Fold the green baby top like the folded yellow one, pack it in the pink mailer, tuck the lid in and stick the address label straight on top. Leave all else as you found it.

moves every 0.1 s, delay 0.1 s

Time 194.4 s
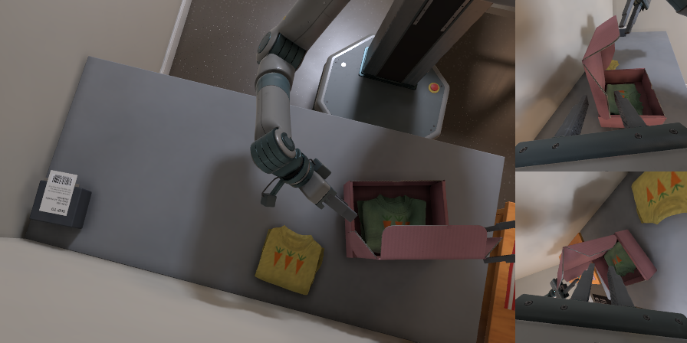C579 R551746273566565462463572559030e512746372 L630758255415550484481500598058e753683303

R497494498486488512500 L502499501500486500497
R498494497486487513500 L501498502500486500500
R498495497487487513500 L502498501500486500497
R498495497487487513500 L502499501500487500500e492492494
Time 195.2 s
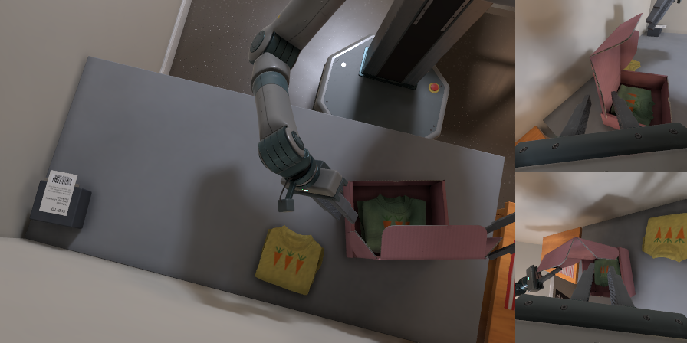C579 R549744270558571460430569521030e508741370 L631758255424550458452500588046e750674300

R499496497489486513500 L502500501504487492500e479483487
R499496496489486513500 L502499501505488493500
R499496496489486513500 L502499501505490493494e483485490
R500496497489486513500 L501499501506494493500e482485491
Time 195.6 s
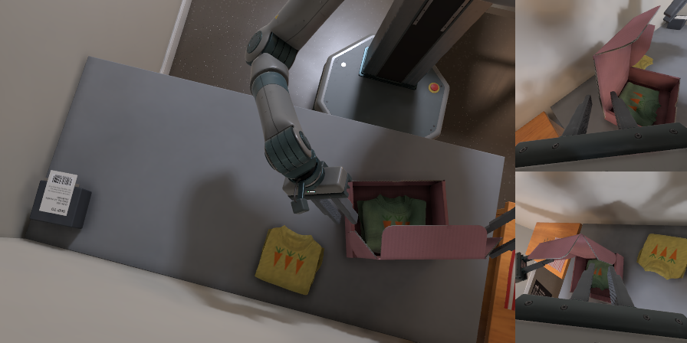C579 R549743269553574459419558500030e506738368 L632758255436558450439501579042e743668296

R500496497489486513500 L500499501505497493497
R501497497490485513500 L500499501505499493500e485482493
R501497496490485513500 L500499501505500494497
R501497496491485513500 L500499501506500494500e484481494
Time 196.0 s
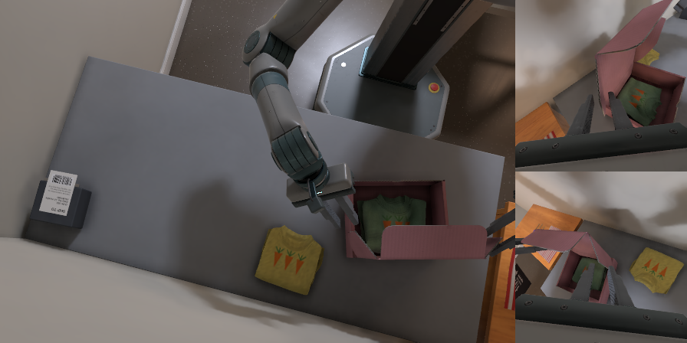C579 R549742267549576458413544479030e504735367 L632758255443566450435501576033e739663294

R501497496491485513500 L500499501506500494500
R501497496491485513500 L500499501506500493500e482480494
R501498497491485513500 L500499501505500493500
R501498496491485513500 L500499501505500493500e482481495
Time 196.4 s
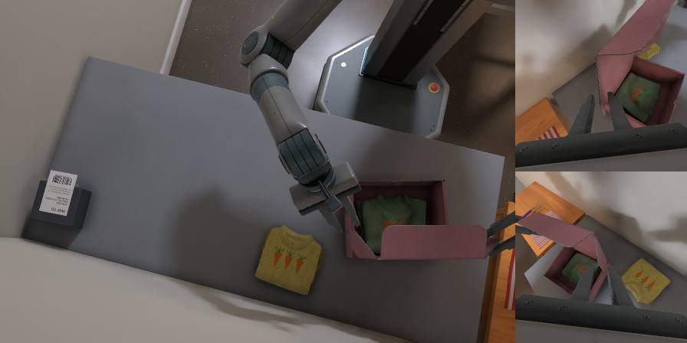C579 R549741266545579458413528460030e503732365 L632758255448573455435500576030e734656292

R502498496492484513500 L500499501505500494500
R503498496492484513500 L500499501505500494500e478480495
R502498496493485513500 L501499501505500494500e479480496
R502498498495489509500 L500499501504500495500
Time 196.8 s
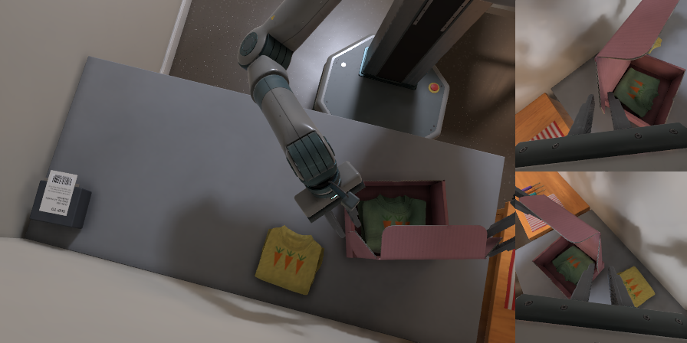C579 R550741264540581458419510442030e502729363 L632758255454579460435500576030e728650291

R501499500497494505500
hold
L501499502
hold
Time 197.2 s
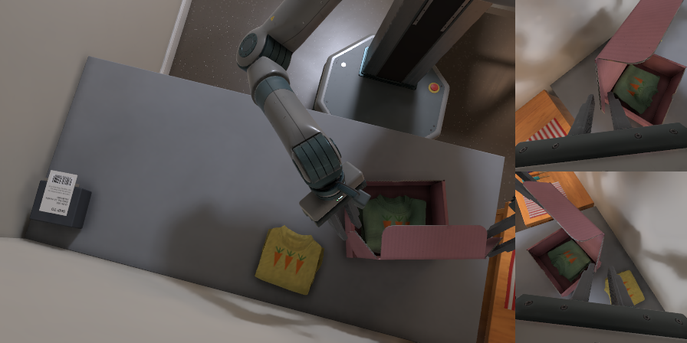C579 R550741263538583458424501434030e502728362 L632758255457582463435500576030e724646290

hold
hold
R504505501500503500500 L500499501500500500497e501505499
R508511502499507500496 L500499501500501500495e502508499
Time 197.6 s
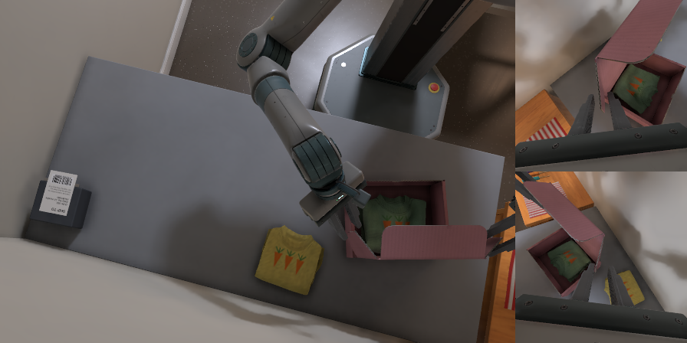C579 R550741263537582458424501435030e502728362 L632758255457582463435501576030e724646290

R512517502499509500500 Le505507500
R512518501499509500496 L500499501500502500500
R511518498500506500500 L499499501e504505500
R510519496500504500496 L499499500500502500495e504506500
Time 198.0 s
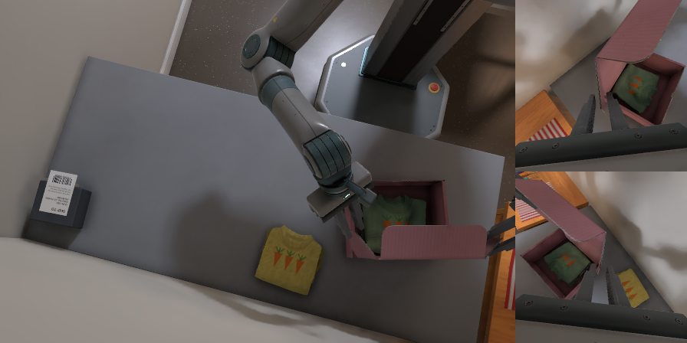C579 R554746263533582454419500442023e504732364 L632758255457582463436500577025e726648290

R509520492 L499500501500502500500e506508500
R509521490500500500497 L500500501500502500496e505507500
R508519489 Le501505499
R507518489500500500497 L500499501499501500496
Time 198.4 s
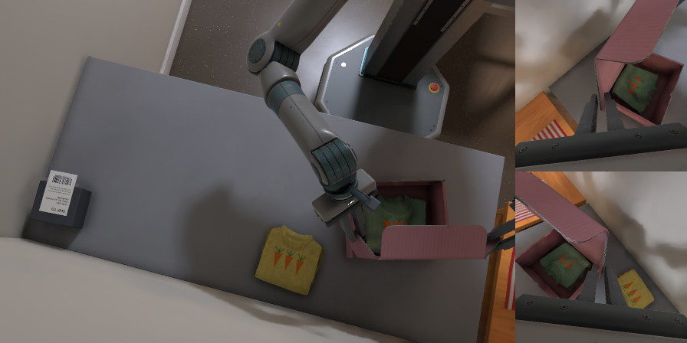C579 R556753260532582453417500444016e507735363 L632758255456582464438500578016e728650291

R506514491
R503510493
R501504497499500500500
hold
